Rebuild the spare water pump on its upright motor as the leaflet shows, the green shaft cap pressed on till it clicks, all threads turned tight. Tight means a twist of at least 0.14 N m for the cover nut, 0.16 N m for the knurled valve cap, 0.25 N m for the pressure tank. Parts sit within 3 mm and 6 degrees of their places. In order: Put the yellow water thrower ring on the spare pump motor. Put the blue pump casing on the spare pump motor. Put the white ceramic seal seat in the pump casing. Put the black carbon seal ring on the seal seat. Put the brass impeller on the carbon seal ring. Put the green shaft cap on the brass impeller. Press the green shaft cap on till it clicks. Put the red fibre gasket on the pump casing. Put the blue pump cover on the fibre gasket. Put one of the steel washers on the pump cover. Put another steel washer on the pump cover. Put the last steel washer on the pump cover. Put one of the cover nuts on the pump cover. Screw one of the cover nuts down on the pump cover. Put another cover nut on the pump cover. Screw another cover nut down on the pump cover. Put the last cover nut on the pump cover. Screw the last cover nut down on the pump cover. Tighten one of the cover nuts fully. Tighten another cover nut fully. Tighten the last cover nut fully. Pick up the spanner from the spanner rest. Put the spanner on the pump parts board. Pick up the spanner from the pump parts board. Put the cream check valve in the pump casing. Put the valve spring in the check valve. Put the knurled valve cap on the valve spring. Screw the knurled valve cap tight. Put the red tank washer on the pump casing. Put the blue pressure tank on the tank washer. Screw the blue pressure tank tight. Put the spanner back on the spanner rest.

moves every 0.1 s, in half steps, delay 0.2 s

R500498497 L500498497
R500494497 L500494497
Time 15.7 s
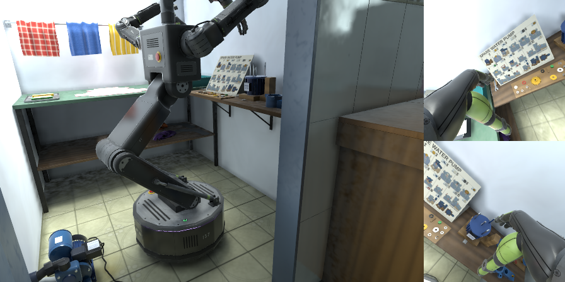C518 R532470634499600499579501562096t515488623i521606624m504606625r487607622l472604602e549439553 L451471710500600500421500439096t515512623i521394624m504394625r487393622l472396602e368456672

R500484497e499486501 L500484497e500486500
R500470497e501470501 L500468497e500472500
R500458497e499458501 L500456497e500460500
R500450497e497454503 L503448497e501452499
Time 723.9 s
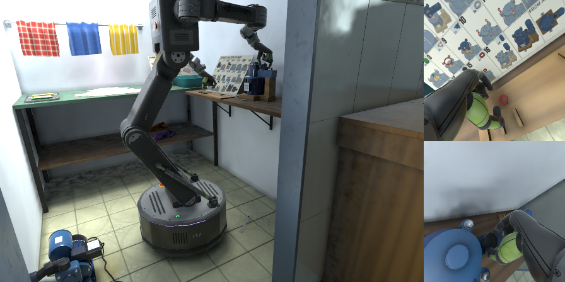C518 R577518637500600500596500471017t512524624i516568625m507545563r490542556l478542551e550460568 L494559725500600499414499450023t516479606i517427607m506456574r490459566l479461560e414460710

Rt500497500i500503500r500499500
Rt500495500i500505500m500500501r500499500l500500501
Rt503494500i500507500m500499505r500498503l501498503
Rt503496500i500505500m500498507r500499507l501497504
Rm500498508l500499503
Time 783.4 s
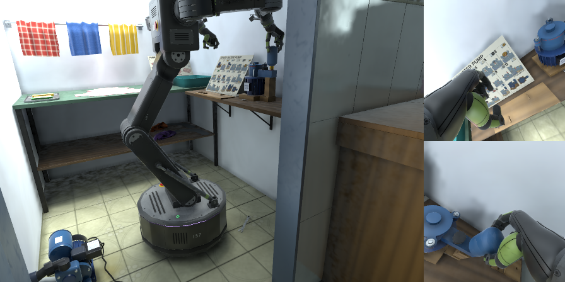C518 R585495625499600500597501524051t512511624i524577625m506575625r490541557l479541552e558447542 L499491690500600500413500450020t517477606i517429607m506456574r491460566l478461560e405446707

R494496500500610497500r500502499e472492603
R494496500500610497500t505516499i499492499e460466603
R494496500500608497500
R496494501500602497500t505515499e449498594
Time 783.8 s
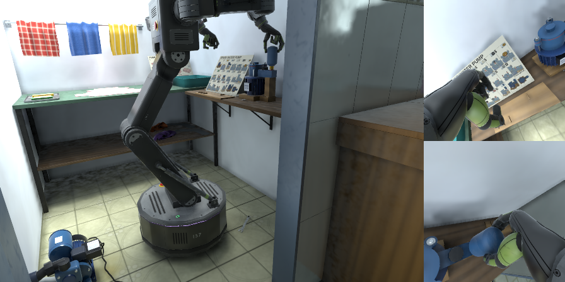C518 R584496625499600500589501455051t513511624i524578626m506576625r490542556l478541551e553444563 L499490690500600500414500450020t517477606i517429607m506456574r491460566l478461560e405446707

R496496498499594499500e442494595
R497494500500572497500e446490578
R499494499502538496500
R499494499
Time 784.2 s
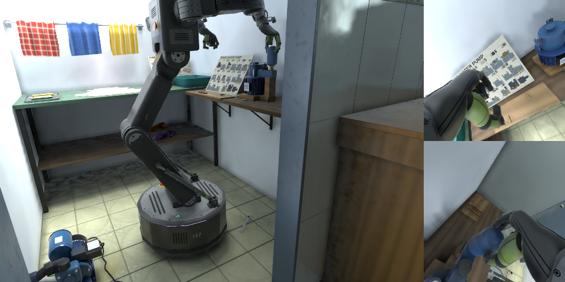C518 R583496625499600499538500408051t514512624i523578626m506576625r490543556l478541551e542443581 L499491690500600500414500450020t517477606i517429607m506456574r491460566l478461560e405446707

R500494497
Rt503516498i499490498m499491498
Rt501509499i500494499m500495499
R500494497499504499500t500501500i500499500m500499500
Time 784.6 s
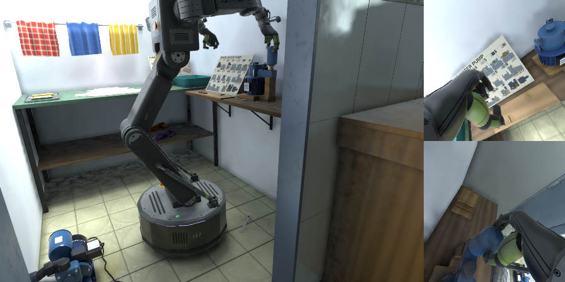C518 R583496625500600500529500404051t515512625i523579626m506576625r490543556l478541551e542443581 L499491690500600500413500450020t517477606i517429607m506456574r491460566l478461560e406446707

R500496497499490499500t500498500i500502500m501502500
R501496499500456500500t500496500i500504500m500504500
R503496497500430500500t501492500i500509500m500511500r500499502l500499501
R503496495500412500500t501494500i500508500m500511500l500499503
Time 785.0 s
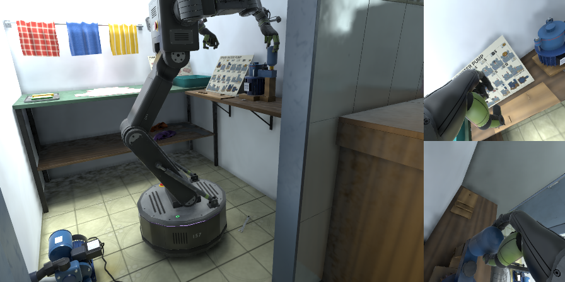C518 R583496625500600499535499406054t514510624i523581626m506578625r490543556l478541551e544442578 L499491690500600500413500450020t517477606i517429607m506456574r491460566l478461560e405446707

R504498496500400500500t501497500i500505500r500498506
R503498497500394500500m500502500r500499504l501499505
R500498500500394500500t500501500e534502406
R500498500500392500500r500500502l500500503
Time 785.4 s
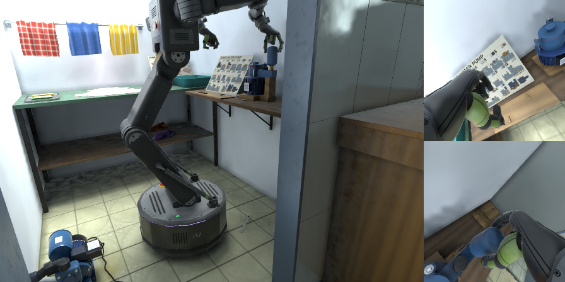C518 R584496625500600500586500450070t515504625i523589626m506590625r490541560l478540554e552437560 L499491690500600500413500450020t517477606i517429607m506456574r491460566l478461560e405446707

R500500500499392501500r500500502l500500502e521508406
R500498500499392501500r500500502l500500502
R500498500501392501500r500500502
R500500500501400501500r500500502e506520438
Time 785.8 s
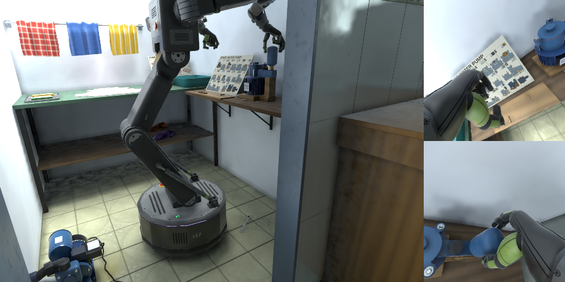C518 R584495626500600499596500527069t515505624i524589626m506589625r490541563l478540558e557438540 L499491690500600500413500450020t517477606i517429607m506456574r491460566l478461560e405446707

R500500500501410501500r500500502l500499501
R499498501501416501500
R499500501500420503500
R499500501501420501500
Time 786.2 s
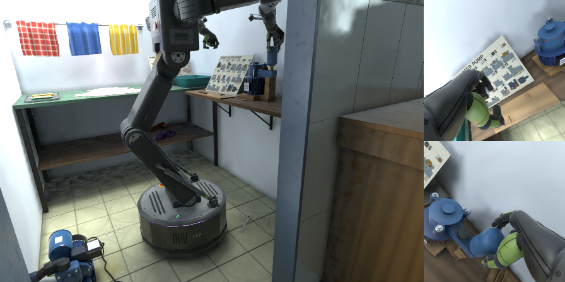C518 R584495627500600500555500584069t515505625i524589626m506589625r490541565l478539559e558443530 L499491690500600500413500450020t517477606i517429607m506456574r491460566l478461560e405446707

R497498500500416500500
R497498500500410500500e499564552
R496498498500408500500t500507500i500494500m500493500
R495502497499408501500t500511500i500489500m500489500
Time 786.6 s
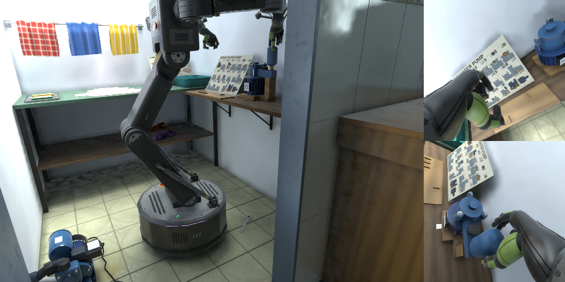C518 R584495627500600500497500600069t515505625i524589626m506589625r490541566l478539560e559454536 L499491690500600500414500450020t517477606i517429607m506456574r491460566l478461560e405446707

R496496498500412500500t500501500i500499500m500497500
R494498500500434500500t500504500i500502500r500500499l501501499
R494496500500466500500t500510499i500501500m500501499r500500497l501501498
R499498499499510499500t500519499i499494500m500495499l501501497
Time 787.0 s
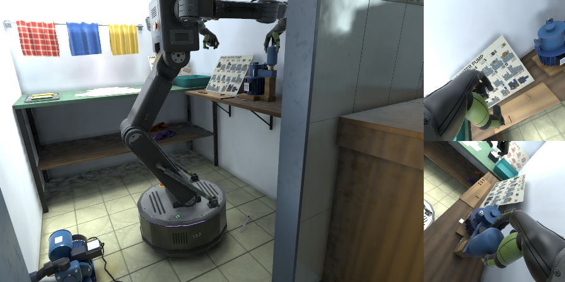C518 R584495627499600501438499578060t516508625i524583626m506582625r490541566l478539560e556455554 L499491690500600500413500450020t517477606i517429607m506456574r491460566l478461560e405446707

R500498497500554497500r500500497
R499498499500580497500t500522498i500492499m500492499r500500497l500500498e519506408
R496496498501592499500t502521497i500492499m500492499r500500497l500500498
R496496501501596499500t503521497i500491499r500500497l500500498
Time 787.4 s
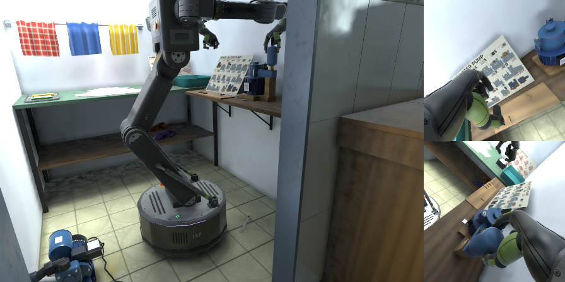C518 R584496627500600500452500588052t514512625i523580626m506579624r490541563l479540557e558457544 L499491690500600500413500450020t517477606i517429607m506456574r491460566l478461560e405446707

R496496501501594499500r500500497l501501498
R496496501501590499500t504520497l500501498
R496496501501588499500t505521497r500501497l500501498
R497496500504588499500l500500498
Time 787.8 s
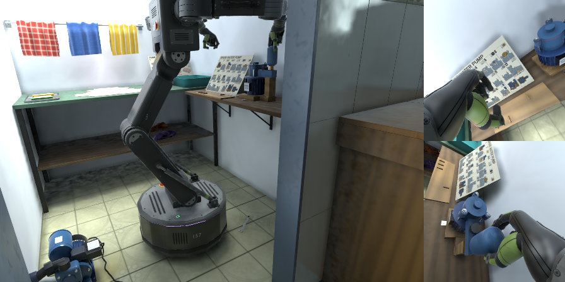C518 R584496626500600499517501599051t512513624i524579625m506578625r490541559l479540554e559453531 L499490690500600500414500450020t517477606i517429607m506456574r491460566l478461560e405446707

R497496500503590497500
R497496500501596499500t506520497r499501499l500501498
R497496500501604499500
R497496500502608496500
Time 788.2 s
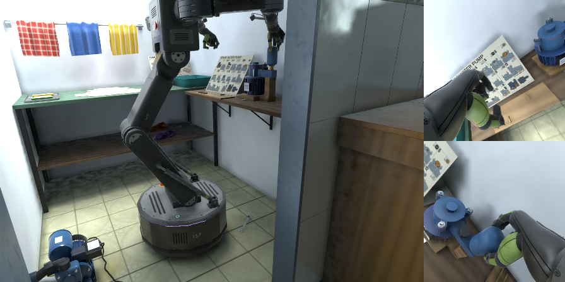C518 R584496626499600499573501568050t513513624i524579626m507578625r490541557l479541552e559448534 L499490690500600500413500450020t517477606i517429607m506456574r491460566l478461560e405446707

R497496500502610496500
R497494500502610496500e480492601
R497496500500610497500e472488600
R496496498500610497500e463476603
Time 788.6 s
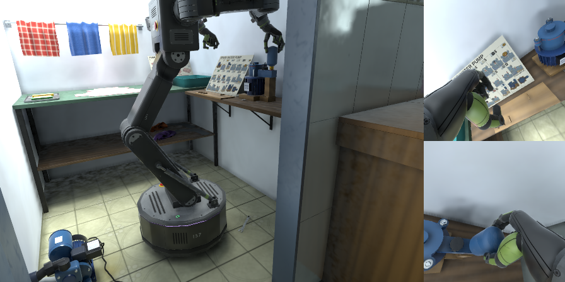C518 R584496625499600500600501496051t513513624i524579626m506578625r490542556l478542551e556447552 L499491690500600500414500450020t517477606i517429607m506456574r491460566l478461560e405446707

R496494498502610496500t505518498i499492499r500501499e456478601
R499494499500602494500
R497496497499594496500t504517498e445496592
R497494497500576497500e446488581
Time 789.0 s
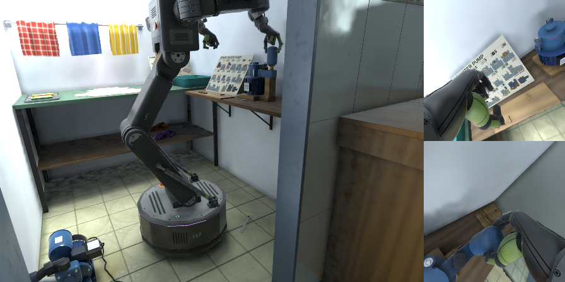C518 R583496625499600500567501426051t515514625i524580626m506578625r490543556l478542551e548445572 L499491690500600500414500450020t517477606i517429607m506456574r491460566l478461560e405446707

R500492497502542496500t502517497
Ri499490499
hold
Rt502518497m500492498
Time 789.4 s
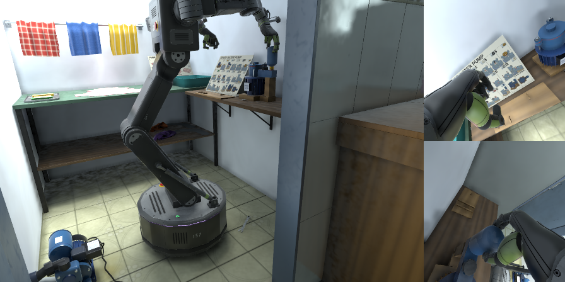C518 R583496626499600500529500404051t516514625i523580626m507578625r490543556l478542550e542443582 L499491691500600500414500450020t517477606i517429607m506456574r491460566l478461560e406446707

Rt501511499i499494499m500495499
R500494497499502499500t500502500i500499500m500499500
R500494497499492499500t500499500i500502500m500502500
R500496497500460500500t501497500i500504500m500504500
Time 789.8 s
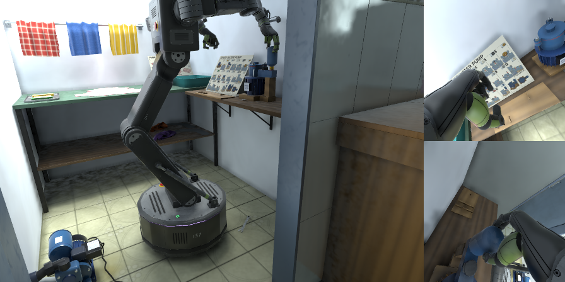C518 R583496626500600500529500404051t515513624i523580626m506578625r490543556l478542550e541443582 L499491690500600500413500450020t517477606i517429607m506456574r491460566l478461560e405446707

R502496496500432500500t501492500i500508500m500509500r500499501l500499501
R502498493500414500500t500491500i500509500m500510500r500499502l501497503e544480423
R502498496500402500500t499495500i500504500m500506500r500499505l500499504
R501498499499394501500r500499504l500499503
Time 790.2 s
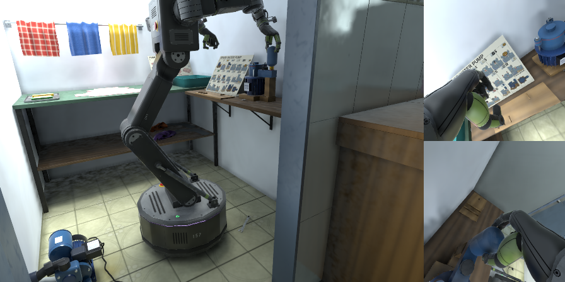C518 R583496626501600499559499420063t516508625i523586626m506585625r490542556l478541551e548439570 L499491690500600500413500450020t517477606i517429607m506456574r491460566l478461560e406446707

R500500500499392501500r500499506l501499506
R500500500500392503500t500501500r500499505
R500498500501392501500r500499505l501500504
R500498500500392500500r500500502
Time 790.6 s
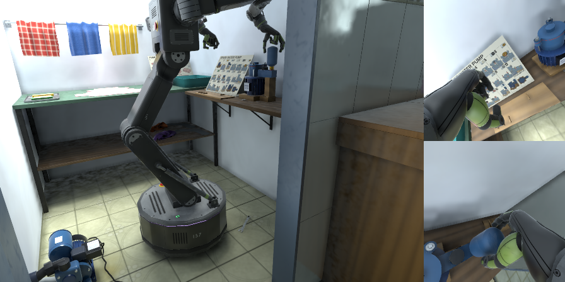C518 R584496626500600499599500485070t515505625i523589626m506589625r490541562l479539557e555437550 L499491690500600500413500450020t517477606i517429607m506456574r491460566l478461560e405446707

R500500500500392500500r500500501e510516421
R499500501500400503500
R499500501500410503500
R499500501501416501500
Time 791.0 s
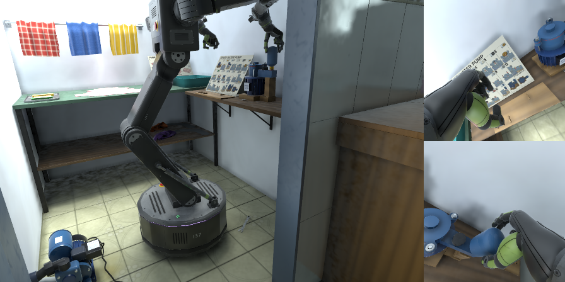C518 R584496626501600499580500560069t515505625i523589626m506589625r490540565l479539559e558440534 L499491690500600500413500450020t517477606i517429607m506456574r491460566l478461560e405446707

R499498501501418501500
R500498500501418501500
R497498500500416500500
R496498501500412500500e499562549
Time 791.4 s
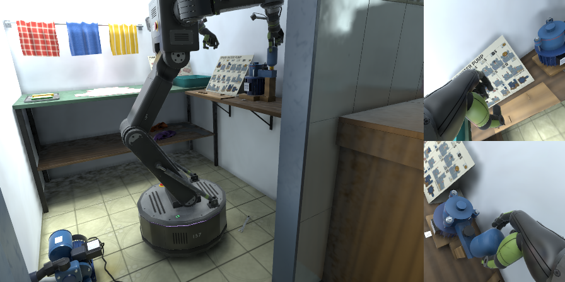C518 R584495627500600500529500596069t515505625i523589626m506589625r490540566l479539559e559448531 L499491690500600500413500450020t517477606i517429607m506456574r491460566l478461560e405446707

R496498498500408500500t500505500i501495500m500494500
R495502497499408501500t500502500i501489500m500488500
R496498498500410500500t500499500
R494498500500430500500t500504500i500502500m500502500
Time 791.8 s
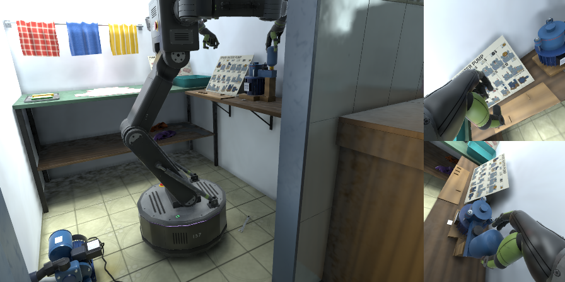C518 R584495627500600500466500594065t516506625i524586626m506586625r490540566l479539559e558456544 L499491690500600500414500450020t517477606i517429607m506456574r491460566l478461560e405446707

R496498498499464499500t500511500i499503500m500503500r500500498l500500498
R499498496499506499500t500520499i499500500m500500499r500500497
R502498496499550499500t499520499i499496500m500495499l501500497
R500498497499578499500t500522497i500492499m500492498r500500497
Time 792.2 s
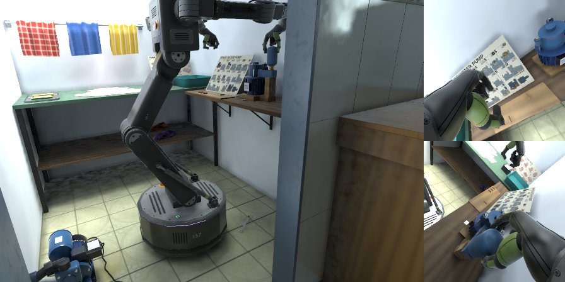C518 R583496628499600500432499574062t517506625i524583626m506583625r490540565l479539558e556456554 L499491691500600500414500450020t517477606i517429607m506456574r491460566l478461560e405446707

R496496498500590497500t502522497i500492499m500492499r500500497l501501498e514496407
R493496501501594499500t504521497i500491499m500492499l500500498
R494496503503594500500r500500497l500500498
R494496503501588499500l500500498
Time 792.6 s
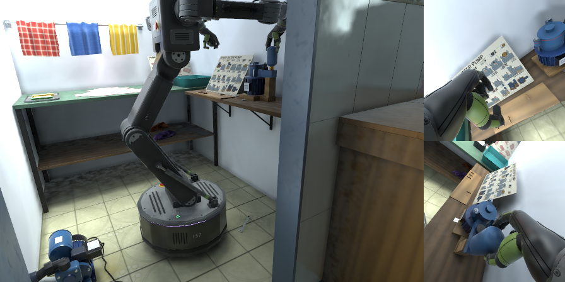C518 R585496626500600499482501598050t512513624i524579625m506578624r490540561l479540555e559456536 L499491690500600500413500450020t517477606i517429607m506456574r491460566l478461560e405446707

R496496501501586499500t506521497i499493499r500501497l500501498
R496496501503586497500t507520497l500501498e500482497
R496496501503588497500
R496496501501594499500t506518498i499494499m500494499r500501499l500501499
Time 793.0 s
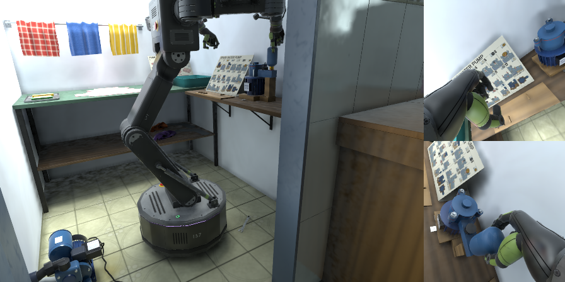C518 R585496626499600499545501589050t511513624i524578625m506577625r490541558l479540553e559451531 L499490690500600500413500450020t517477606i517429607m506456574r491460566l478461560e405446707

R496496501501602499500l500501499e497476556
R496494501502608496500r500501499
R496494501502610496500r499501499
R496494501502610496500
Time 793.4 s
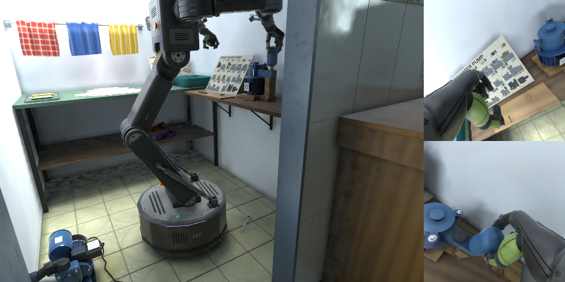C518 R584496625499600500592501539050t512513624i523579625m506577625r490542557l478541551e558448541 L499491690500600500413500450020t517477606i517429607m506456574r491460566l478461560e405447707

R496494501500610497500e474494603
R496496501500610497500e463468606
R496494501502610496500e456468604
R497492500500604494500
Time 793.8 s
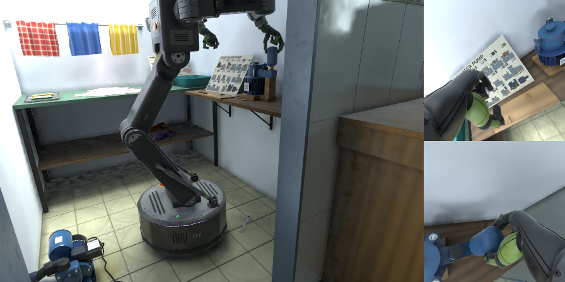C518 R583496625498600500592502461050t512514624i523580625m506578625r490542556l478542551e553445561 L499490690500600500414500450020t517477606i517429607m506456574r491460566l478461560e405446707

R497494500499596496500e445500592
R497494497500582497500t505516498i499490499m500492498e444488585
R499492499502548496500
R500492497500518494500
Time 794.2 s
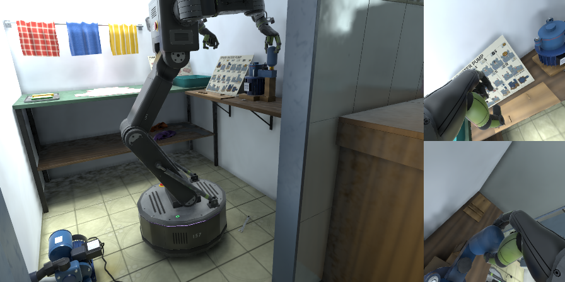C518 R582496626498600499542500409050t514515624i524581625m507579625r490542556l478542551e543444580 L499491690500600500414500450020t517477606i517429607m506456574r491460566l478461560e405446707

Rt501516498i499489499m500491498
hold
Rt501512498i499493499m500494498
Rt501504500i500498500m500498500
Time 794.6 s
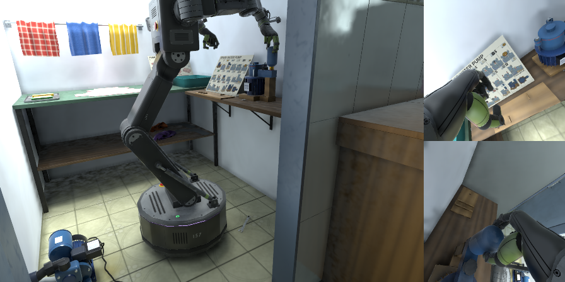C518 R582496626499600500529500404050t515514625i523581625m506578625r490542556l478542551e541444582 L499491690500600500413500450020t517477606i517429607m506456574r491460566l478461560e405446707

R500494497500496500500t501499500i500502500m500502500
R502494496500468500500t501497500i500504500m500504500
R502496496499436499500t501494500i500505500m500506500
R503498495500416500500t500491500i500509500m500509500r500498503l500500503e544480426
R502498496500404500500i500504500m500506500r500498506l500499504
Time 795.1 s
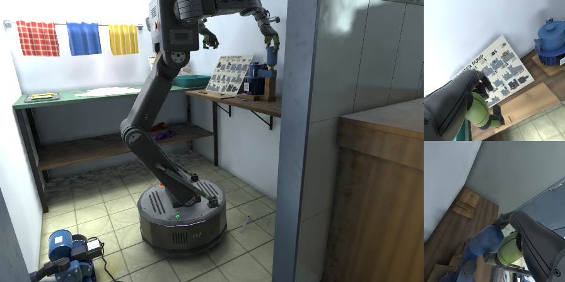C518 R583496626500600500544500410056t516512625i523584626m506582625r490542556l478542551e545441576 L499491691500600500414500450020t517477606i517429607m506456574r491460566l478461560e405446707

R503498497500396500500t499497500r500498505l501497504
R501500499499392501500l501498504
R500500500499392501500r500500502l500500503
R500498500501392501500l500500503
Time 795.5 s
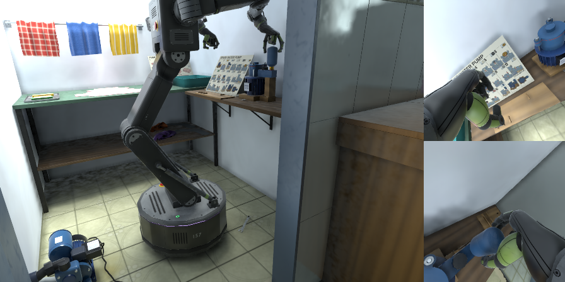C518 R584496626500600500592500462069t515505625i523589626m506589625r490540561l478540555e554437557 L499491690500600500413500450020t517477606i517429607m506456574r491460566l478461560e405446707

R500498500501392501500r500500502
R500498500500392500500r500500502e512516417
R499500501500398500500r500500502l501500501
R499500501501408501500r500500502
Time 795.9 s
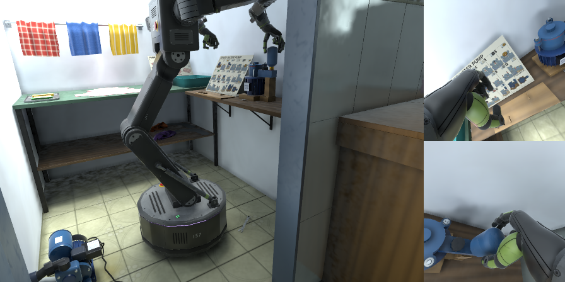C518 R584496626500600499592500540069t515505625i523589626m506588625r490540564l478539559e558439537 L499491690500600500413500450020t517477606i517429607m506456574r491460566l478461560e405446707

R499500501500414503500
R500498500500418503500
R499498501501420501500
R497498500501418501500
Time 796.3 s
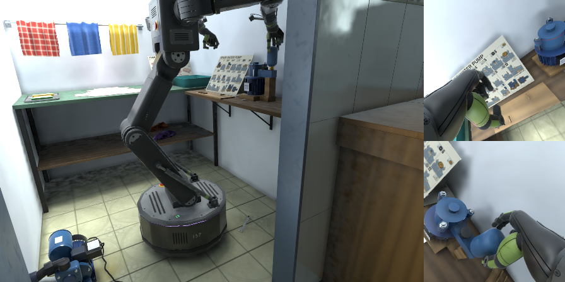C518 R584496627500600499539501592069t515505625i523589626m506588625r490540566l479539559e558445531 L499491690500600500413500450020t517477606i517429607m506456574r491460566l478461560e405446707

R496498501500412500500e500558545
R496498498500408500500t500502500i500497500m500496500
R495502497499408501500t500506500i500489500m500489500
R496498498500410500500t500504500i500499500m500498500
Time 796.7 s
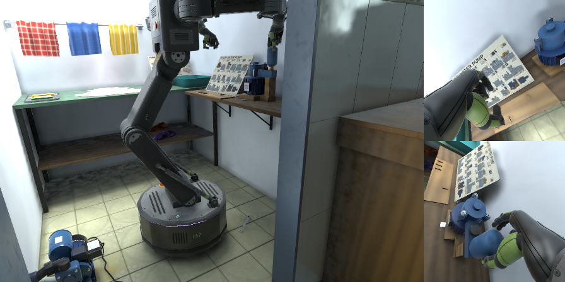C518 R583496628500600500485500599069t515505625i523589626m506588625r490540566l479539559e559456539 L499491690500600500413500450020t517477606i517429607m506456574r491460566l478461560e405447707

R494498500500424500500t500510500i500498500m500498499r500501498l500500498
R494496500500456500500t500517499i500498500m500498499r500500497
R496496498499496499500t500519499i500494500m500494499l501500497
R499496499499544499500t500522498i500492499m500492499r500500497
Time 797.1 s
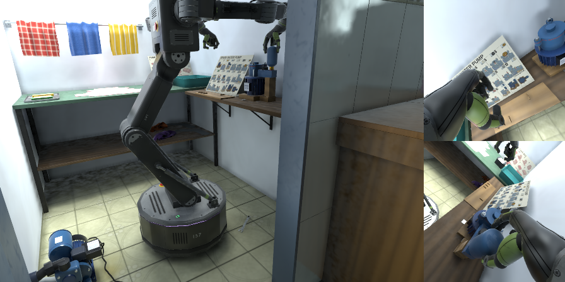C518 R583496628499600501433499575063t516506625i523584626m506583625r490540565l479539559e556455555 L499491690500600500413500450020t517477606i517429607m506456574r491460566l478461560e405447707

R497496500500578497500t500522497i500492499m500493499r500500497l501501498
R496496501501592499500t502522497i500493499m500493499l500500498
R496496501501594499500i499493499r500500497l500500498e507486421
R496496501501592499500t505521497l500500498
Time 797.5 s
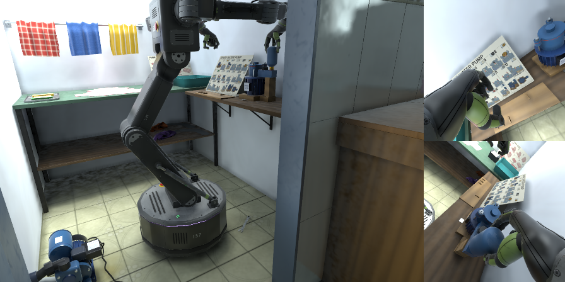C518 R584496627500600500464500593051t512512624i524578625m506577624r490540561l479540556e558457540 L499491690500600500413500450020t517477606i517429607m506456574r491460566l478461560e405446707

R496496501501588499500r500501497l500501498
R496496501501586499500l500501498
R496496501501588499500r500501498l500501498e500480500
R496496501503588497500
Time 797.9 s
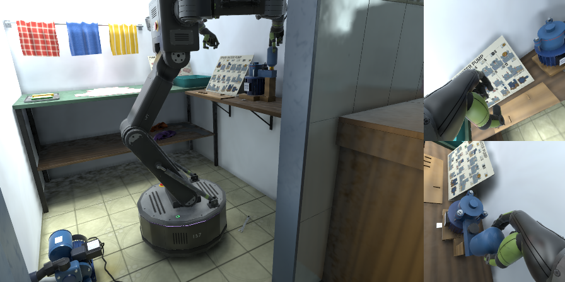C518 R584496626500600499528501596050t512512624i523578625m506577624r490540558l478540553e559452531 L499491690500600500414500450020t517477606i517429607m506456574r491460566l478461560e405446707

R496496501503592497500
R496496501501600499500t506520497r500501499l500501499
R496494501501608499500e494480578
R496494501500610497500
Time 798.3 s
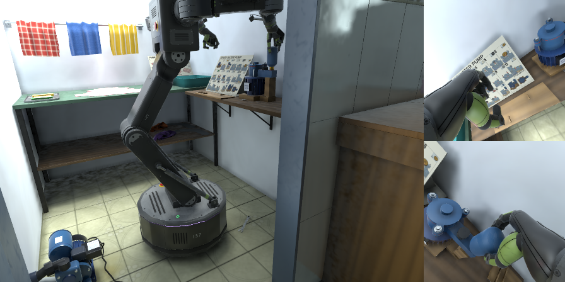C518 R584496626499600500581501558050t512513624i523578625m506577625r490541557l478541552e559449536 L499491690500600500413500450020t517477606i517429607m506456574r491460566l478461560e405446707

R496494501502610496500m500492498r500502499
R494494500502610496500t506518497e475494601
R494494500500610497500e464474604
R494494500500610497500e457476605
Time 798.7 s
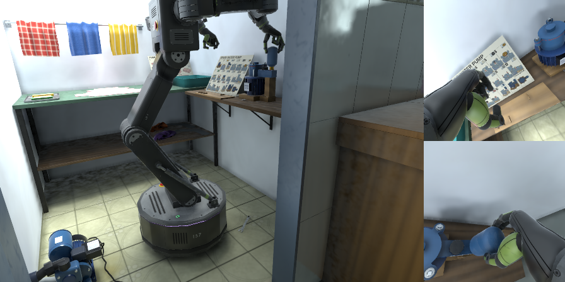C518 R584496625499600500598501482050t513513624i523579625m506578625r490543556l478542551e555447555 L499491690500600500414500450020t517477606i517429607m506456574r491460566l478461560e405446707

R496492501502606496500t503517498i499490499
R497494500500596497500e447496593
R496494498500584497500e441484587
R496492498502552496500
